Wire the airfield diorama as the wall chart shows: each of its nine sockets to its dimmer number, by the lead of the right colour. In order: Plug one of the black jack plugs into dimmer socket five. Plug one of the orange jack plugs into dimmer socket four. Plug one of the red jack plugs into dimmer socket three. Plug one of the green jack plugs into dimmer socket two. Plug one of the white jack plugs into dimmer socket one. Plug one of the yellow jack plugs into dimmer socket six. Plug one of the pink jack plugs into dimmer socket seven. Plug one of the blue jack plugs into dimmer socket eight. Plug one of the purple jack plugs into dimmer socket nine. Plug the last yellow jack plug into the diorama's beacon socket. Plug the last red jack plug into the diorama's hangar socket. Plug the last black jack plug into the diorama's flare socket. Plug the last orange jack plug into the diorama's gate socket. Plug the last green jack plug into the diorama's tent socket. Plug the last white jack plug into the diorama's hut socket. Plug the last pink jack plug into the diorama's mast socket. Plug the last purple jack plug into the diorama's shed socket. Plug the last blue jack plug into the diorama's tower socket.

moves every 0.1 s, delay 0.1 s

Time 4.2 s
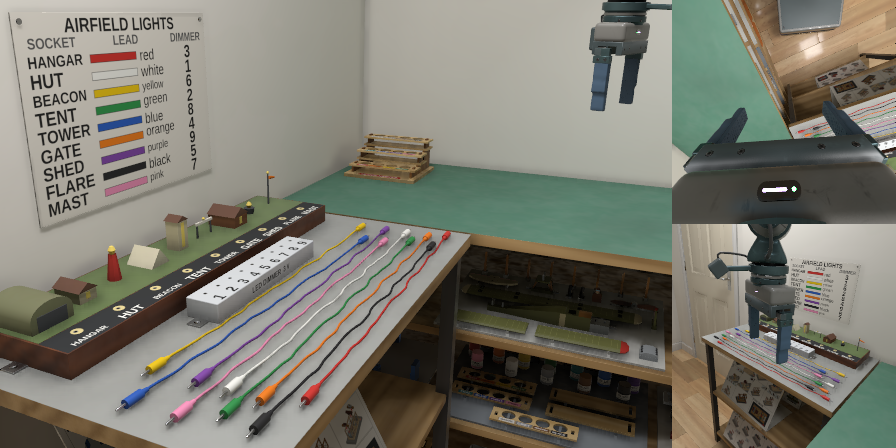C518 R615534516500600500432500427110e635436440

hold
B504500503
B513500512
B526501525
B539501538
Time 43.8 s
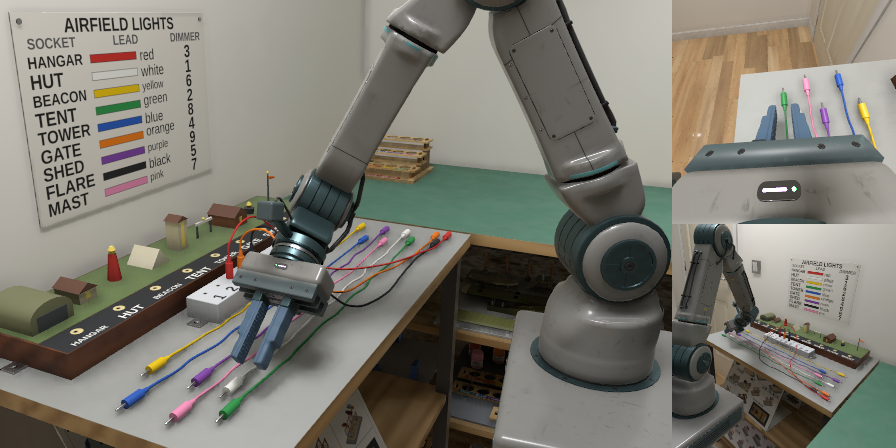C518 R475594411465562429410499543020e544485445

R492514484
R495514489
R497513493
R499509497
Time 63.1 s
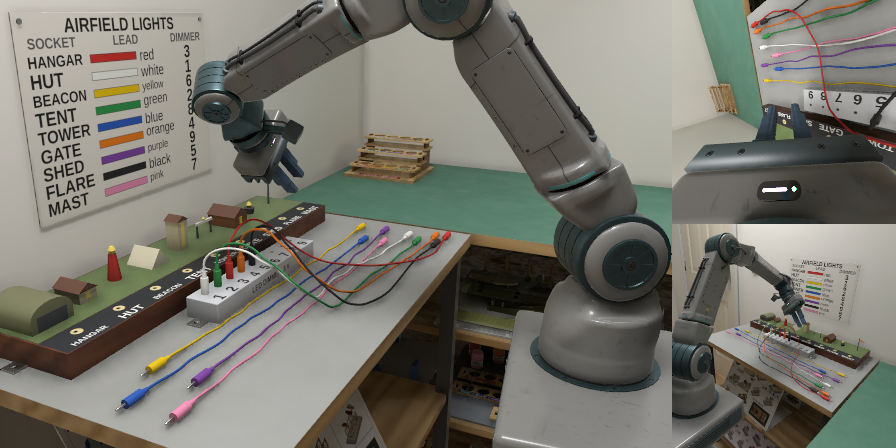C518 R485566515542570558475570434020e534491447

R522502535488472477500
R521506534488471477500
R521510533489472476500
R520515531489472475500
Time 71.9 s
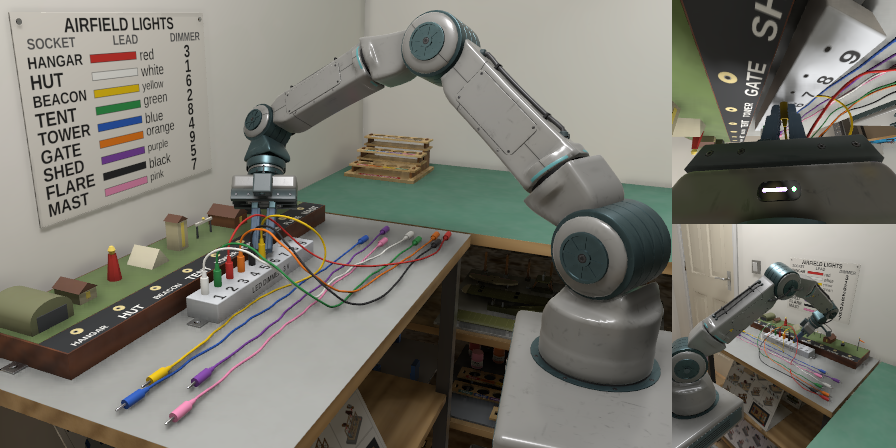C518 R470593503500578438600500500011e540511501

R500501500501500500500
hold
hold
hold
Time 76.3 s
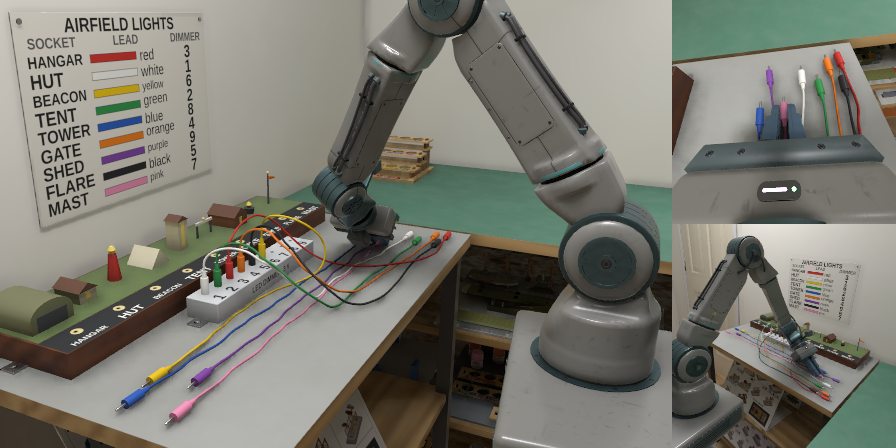C518 R523602542535561571589501455010e539492469

R497488495496499501500
R492474491493498503500
R484464489487496506500
R476465488481494509500
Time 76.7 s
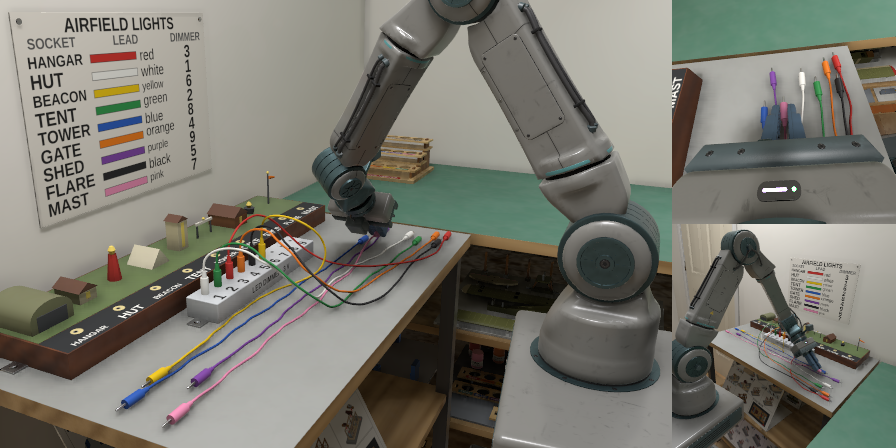C518 R521595540532567567590500456010e544488467

R470471489477493510500
R466476490477493509500
R463480492477492509500
R462482492476492509500
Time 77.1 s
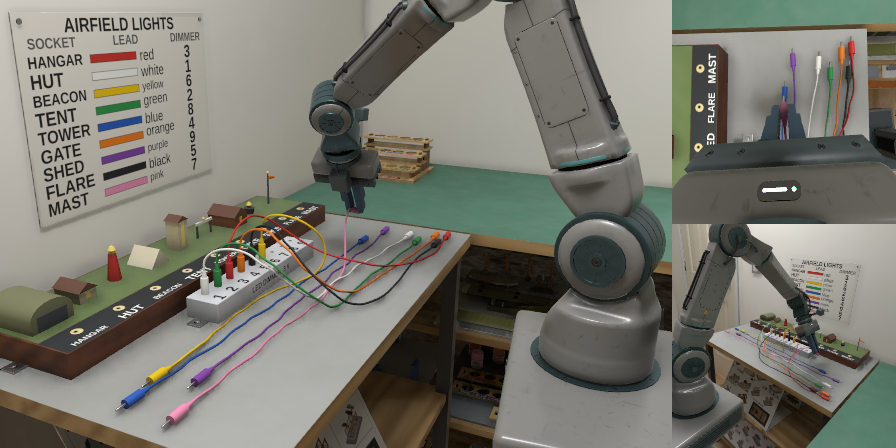C518 R509583535517588545594500466010e557482466

R463482493475493508500
R462483493475493507500
R462483493475492507500
R463484493475492506500
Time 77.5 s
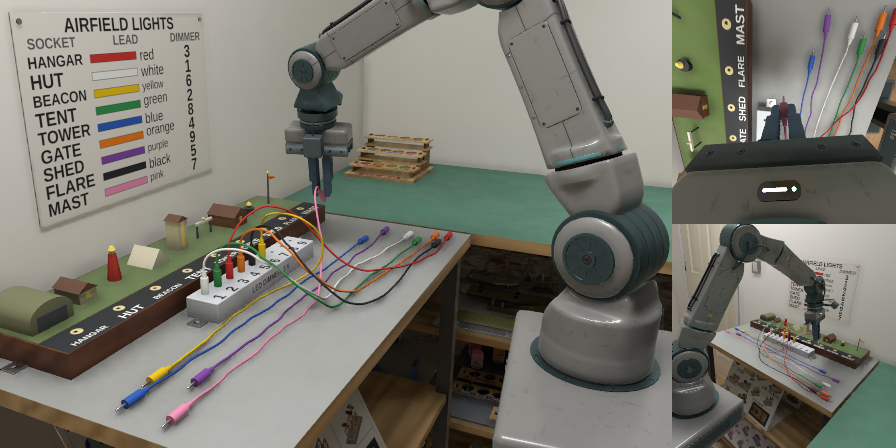C518 R493575532504599513597500476010e558485474

R463485491475493505500
R464488488475493504500
R468492482475493504500
R472497477475493503500
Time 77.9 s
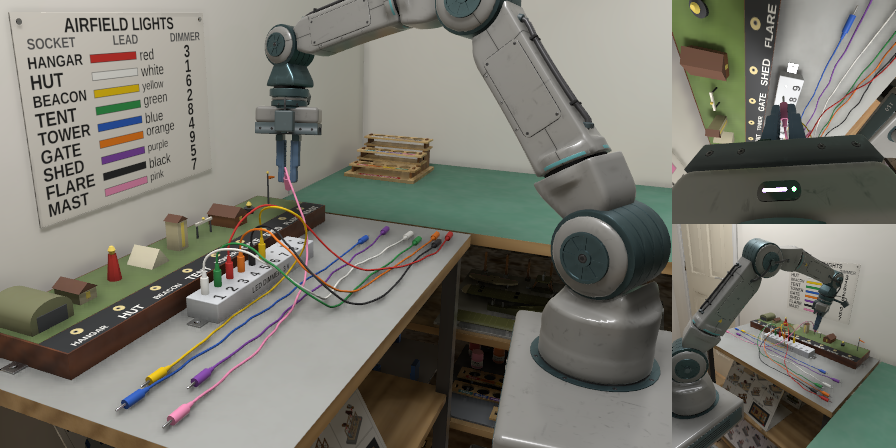C518 R478569528497597478599500487010e551494488

R477504472475493502500
R481511471476493502500
R487524477480495501500
R493534484485496500500
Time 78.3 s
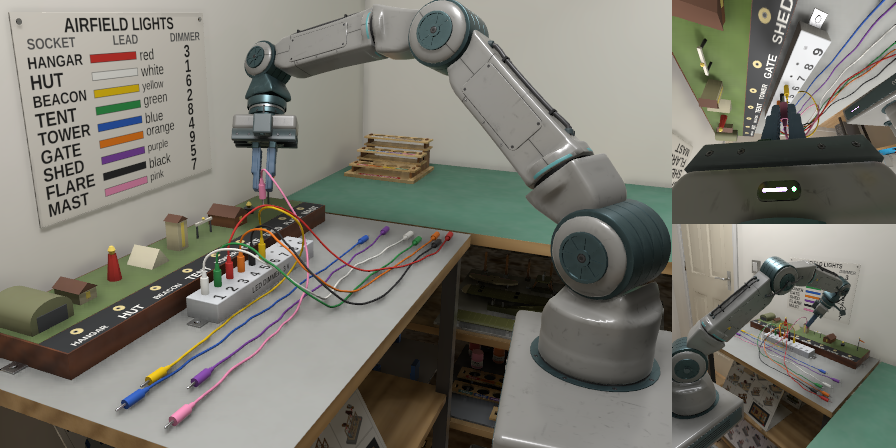C518 R469572516498584446600500497010e543507499

R501538490492498500500
R509533492
R515521492
R516510493
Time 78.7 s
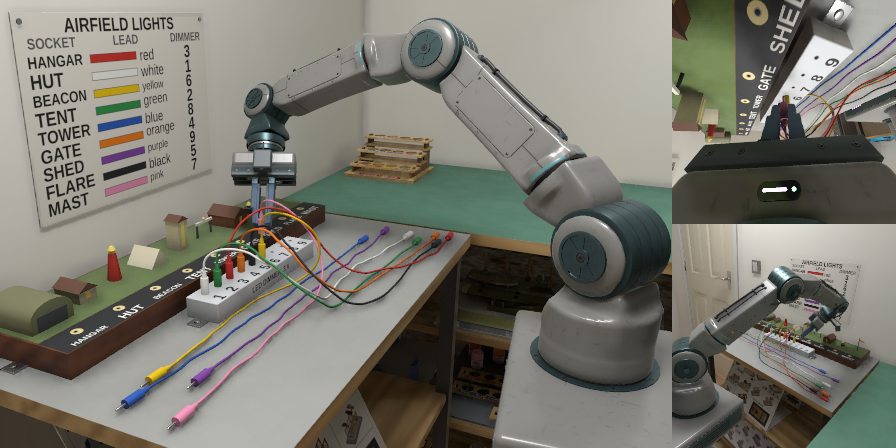C518 R470586512500578438600500500010e541514504

R511503496
hold
hold
hold
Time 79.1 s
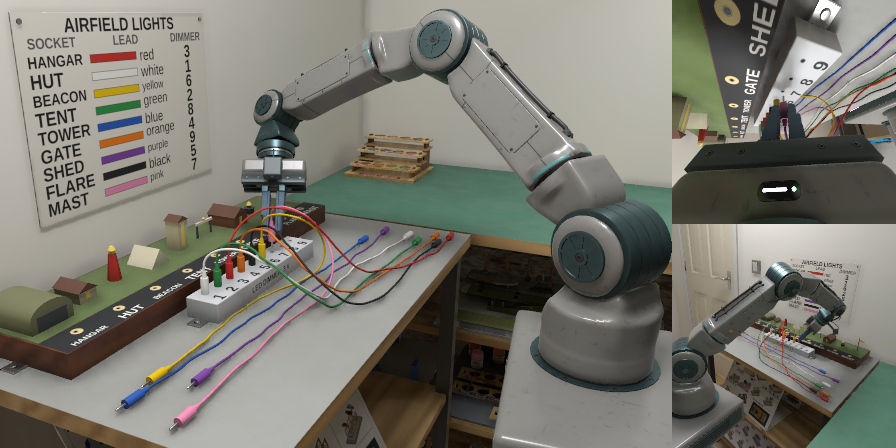C518 R474588511500578438600500500010e544511504

hold
hold
hold
hold
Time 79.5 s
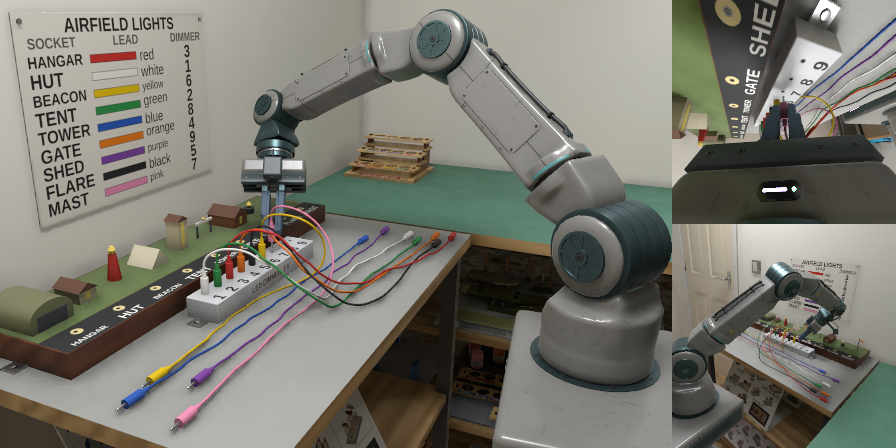C518 R474588511500578438600500500010e544511504

hold
hold
hold
R500502500
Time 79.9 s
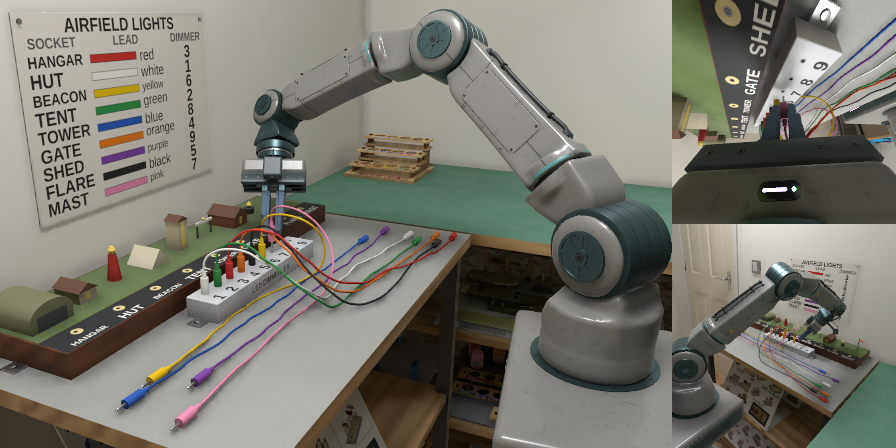C518 R474588511500578438600500500010e544511504

R499504499501500500500
R499506499
R500505499
R500506500
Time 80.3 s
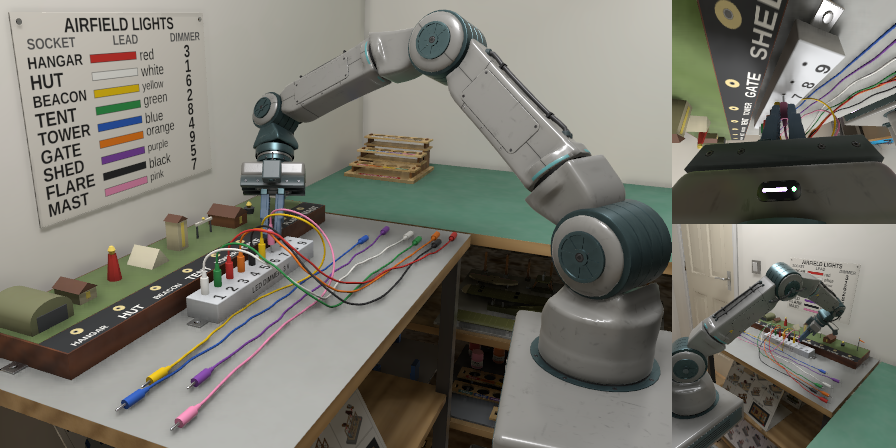C518 R473589510500579439600500500010e543511504

R500506500
R500508500
R500508499
R500508499
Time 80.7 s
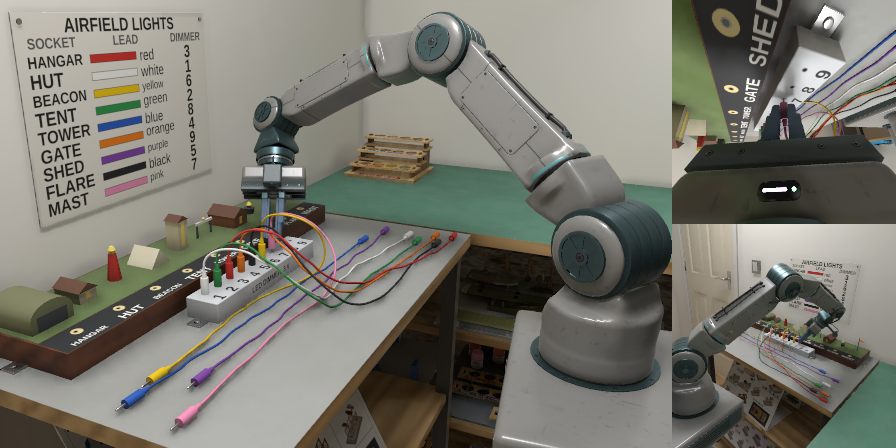C518 R474591511500579439600500500010e543512504

R500508499
R500510499
R500512499
R500511499
